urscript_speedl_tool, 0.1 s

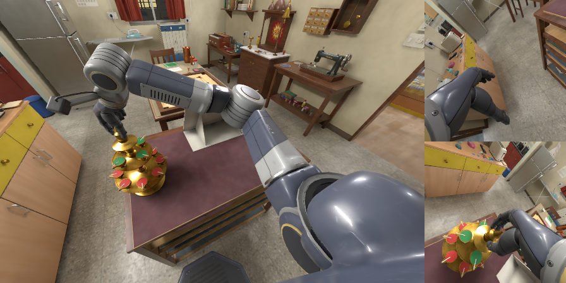R -300 303 343, 0 100 0, -85 0 53, 31, tips 16 24 125, 24 70 126, 6 70 125, -10 41 57, -22 41 52. L -670 462 44, 0 100 0, 50 0 -87, 96, tips 15 12 123, 21 -106 124, 4 -106 125, -13 -107 122, -28 -104 102. Base. Head -25 45. Camera 1445, 0 71 71, 100 0 0

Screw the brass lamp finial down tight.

speedl(in_tool([-0.010, 0.000, 0.000, 0.01, -0.01, -1.85]), a=5) # right
rq_move(156) # right
set_thumb([0.000, 0.000, 0.000]) # right
set_index([0.000, 0.000, 0.000]) # right
set_middle([0.000, 0.000, 0.000]) # right
set_ring([0.000, 0.000, 0.041]) # right
set_little([0.000, -0.010, 0.010]) # right
speedl(in_tool([0.000, 0.000, 0.000, 0.00, 0.00, 0.00]), a=5) # left
rq_move(0) # left
set_thumb([0.000, 0.000, 0.000]) # left
set_index([0.000, 0.000, 0.000]) # left
set_middle([0.000, 0.000, 0.000]) # left
set_ring([0.000, 0.000, 0.000]) # left
set_little([0.000, 0.000, 0.000]) # left
set_base([0.000, 0.000, 0.00])
set_head([0.00, 0.00])
